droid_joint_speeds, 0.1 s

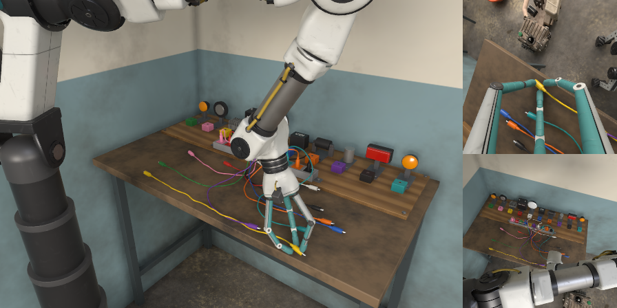R joints 38 101 -114 127 29 -51 1, 88 -569 16, -16 -28 -95, 48 81 -32, 18, tips 0 -16 199, 13 7 199, -13 8 200. Torso joints 497. Base. Camera -589 -516 608, 88 13 -46, 14 -99 -1

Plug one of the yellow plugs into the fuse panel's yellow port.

[0.00, 0.00, 0.00, 0.00, 0.00, 0.00, 0.00, 0.90, 0.000, 0.000, 0.000, 0.000, 0.000, 0.000, 0.000, 0.000, 0.000, 0.000, 0.000, 0.000, 0.00]
